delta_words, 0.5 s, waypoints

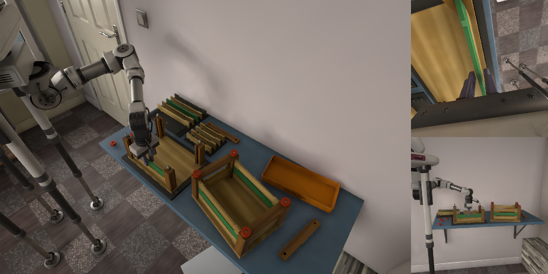R -239 796 659, 0 100 0, -66 0 -75, 20. Base. Camera 873, 0 70 71, 100 -1 0

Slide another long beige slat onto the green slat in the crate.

R right 8 up 71 away 42 tipaway 0 B500500500
